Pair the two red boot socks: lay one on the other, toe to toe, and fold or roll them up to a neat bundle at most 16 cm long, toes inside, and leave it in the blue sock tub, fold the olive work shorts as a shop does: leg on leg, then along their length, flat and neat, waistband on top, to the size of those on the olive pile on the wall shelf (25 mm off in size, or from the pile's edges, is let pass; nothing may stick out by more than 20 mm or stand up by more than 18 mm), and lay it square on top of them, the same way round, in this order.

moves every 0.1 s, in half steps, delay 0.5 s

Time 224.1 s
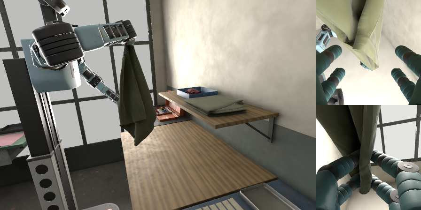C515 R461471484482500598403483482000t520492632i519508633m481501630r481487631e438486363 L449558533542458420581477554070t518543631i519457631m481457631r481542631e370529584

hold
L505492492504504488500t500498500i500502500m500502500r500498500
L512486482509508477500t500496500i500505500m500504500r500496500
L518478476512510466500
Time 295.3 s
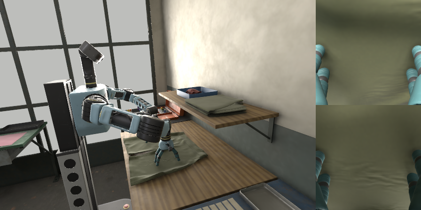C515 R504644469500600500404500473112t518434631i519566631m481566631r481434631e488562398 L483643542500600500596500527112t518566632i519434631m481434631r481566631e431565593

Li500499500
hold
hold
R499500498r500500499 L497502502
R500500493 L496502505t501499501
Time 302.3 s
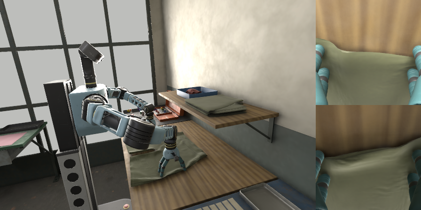C515 R509644446500600500404500473112t519434630i519566631m481567631r481434630e479560382 L476644564500600500596500527112t519567631i519434631m481434631r481567631e416561602

R497500499i500499500
L498500501500500500500
Lr500499500
Lm500501500
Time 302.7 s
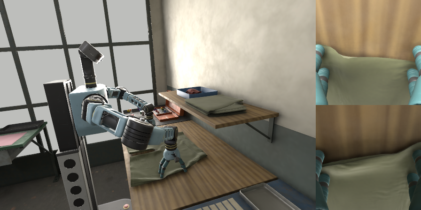C515 R509644444500600500404500473112t519434631i519567631m481566631r481434631e478559381 L475644566500600500596500527112t519567631i519434631m481434631r481566631e415561603

R499496498 L497498499
R500476496 L498476504
R502450492r500502501 L495452508
R499430487r500501500 L490430511
R494424483 L485424514r500501500
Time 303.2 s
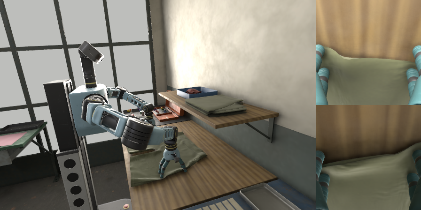C515 R509644444500600500404500473112t518434631i519566631m481566631r481433631e478559381 L475644566500600500596500527112t519567631i519434631m481434631r481566631e414561603

R490422478 L483424514m500499500
R488424477501500502500r500499500 L481424515
R489424476 L478424514
R486426475 L477424515
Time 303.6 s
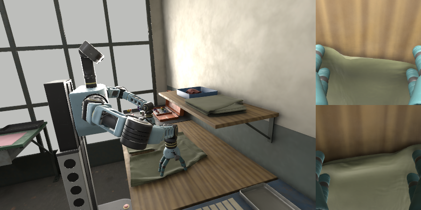C515 R510640443500600499404500473112t518434631i519566631m481566631r481434631e477558380 L475640567500600500596500527112t519567631i519434631m481435631r481565631e413560603

R486426475 L477426515
R486428475 L477430512
R489448483 L484450508
L492472505
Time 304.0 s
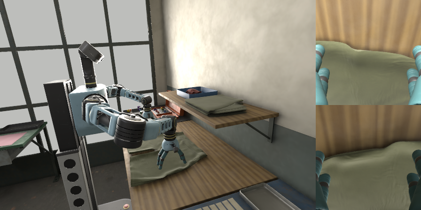C515 R508627440500600500404500473112t518434631i519566631m481566631r481434631e473554375 L472627569500600500596500527112t519567631i519434631m481434631r481566631e408556605

hold
hold
hold
hold
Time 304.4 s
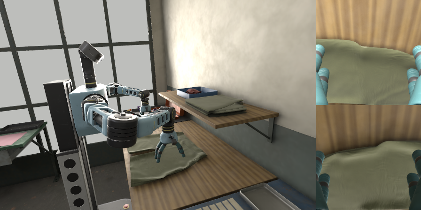C515 R506615436500600500404500473112t518434631i519566631m481566631r481434631e469551371 L469615571500600500596500527112t519567631i519434631m481433631r481566631e402552607

L498500497
L498500494 B500502500
L499500491 B500504500
L501500490 B500506500
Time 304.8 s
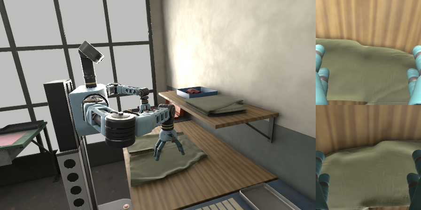C515 R506613435499600500404500473112t518434631i519566631m481566631r481434631e467550370 L468613572500600500596500527112t519567631i519434631m481433631r481566631e401551607

R498498501 L501500487 B500507500
L502500482 B500509499
L504498476 B501510499
L506498472 B501512499
L506500470 B500513500
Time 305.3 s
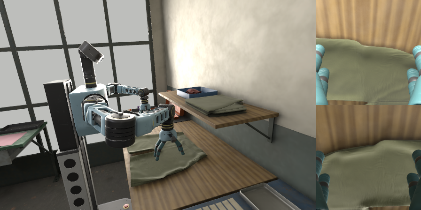C515 R506613436499600500404500473112t518434631i519566631m481566631r481434631e467550370 L468613572500600500596500527112t519567631i519434631m481433631r481566631e401551607

L507500467e530494495 B500515499
L503500465e532494494 B500516499
Re501494502 L507498462e533500493 B500516499
L508500461e533502493 B500516500
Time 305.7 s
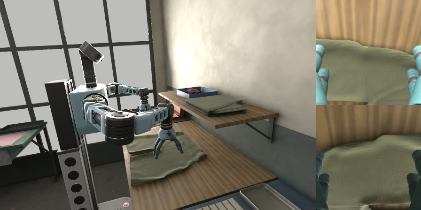C515 R505613440500600500404500474112t518434631i519566631m481566631r481434631e466550374 L468613572500600500596500527112t519567631i519434631m481433631r481566631e402551610

L509498459e536506489 B501517499
L508500457e537506488 B501518499
L507498460e534502490 B500518499
L506500461e535506487 B500517499
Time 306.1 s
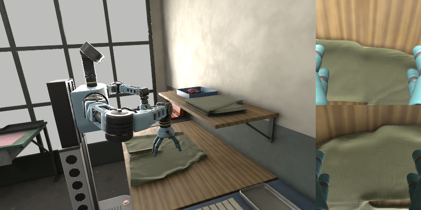C515 R503613445500600500404500474112t518434631i519566631m481566631r481434631e465550379 L468613572500600500596500526112t519567631i519434631m481433631r481566631e406551615

L506498461e535504487 B500516499
L507498460500498500500 B500516499
L507500462 B500515500
L507498467 B500514499
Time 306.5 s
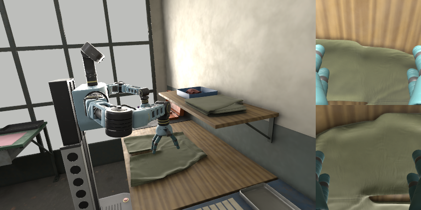C515 R502613452499600500403500474112t518434631i519566631m481566631r481434631e463549386 L469613572500600500597500526112t519567631i519434631m481433631r481566631e410552621

L505500471 B500513500
L506500472 B500512499
L503500475 B501510500
L503498479 B501508499
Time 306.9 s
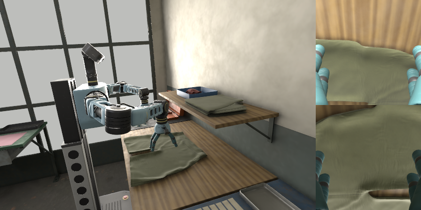C515 R499613458499600500403500474112t518434631i519566631m481566631r481434631e461549392 L468613572500600500596500526112t519567631i519434631m481433631r481566631e414552625

L502498482 B500506500
L501498487 B500504500
L499498491 B500503500
hold
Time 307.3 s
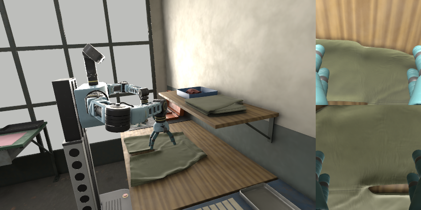C515 R498613463500600500403500474112t518434631i519566631m481566631r481434631e459549397 L468613572500600500596500527112t519567631i519434631m481433631r481566631e417553628

hold
hold
L497500499
hold
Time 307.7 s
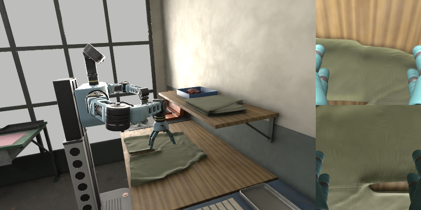C515 R498613465500600500403500474112t518434631i519566631m481566631r481434631e458549400 L468613572500600500596500527112t519567631i519434631m481433631r481566631e419553630

hold
R479498523500486500500t500510500i500490500m500490500r500510500 L515502497507512496500t500490500i500509500m500510500r500490500
R463498546500474500500t500512500i500488500m500488500r500512500 L533504493513526491500t500487500i500512500m500512500r500488500
R447498565500462500500i500488500m500489500 L548506490518536488500m500511500r500488500
R443500570500458500500t500501500i500496501m500496501r500503501 L553506490519540485500t500499500i500504501m500504501r500496501
R441500571500458500500t500510501i500484502m500484502r500516502 L554506491519540485500t500490502i500517502m500517502r500483502
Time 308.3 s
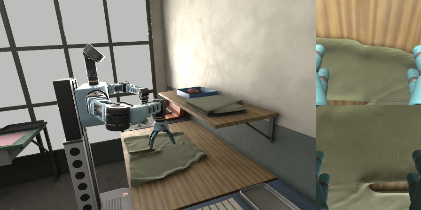C515 R498613465499600500403500474112t518434631i519566631m481566631r481434631e458549400 L468613571500600500596500527112t519567631i519434631m481433631r481566631e420553630

R440498572500458500500t500503501i500495501m500495501r500504501 L551506491521540484500t500497500i500504500m500504500r500496500
R440498572502458499500t500513501i500482501m500482501r500518501 L553506490521540484500t500487501i500517501m500518501r500482501
R441498571502458499500t500497499i500506498m500506498r500495498 L553506490521540484500t500503498i500494498m500495498r500506498
R441500571503458501500t500504499i500494499m500494499r500505499e546502556 L553506490519540485500t500504499
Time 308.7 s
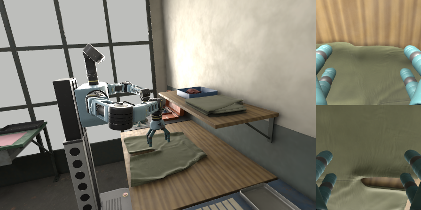C515 R492613472500600500408500461093t518445631i519555631m481555631r481445632e461549402 L474614570504600507599495513093t519554631i519445632m481445631r481555631e424553627

R441498571501458502500t500494498i500510498m500510498r500491498e549496564 L551506491519540485500m500490498
R441498571501458502500t500496499m500507499e547498569 L551506491521538484500
R441498571500458500500i500508499 L552506492521538484500
R441500571500458500500 L551506491521540484500m500499500
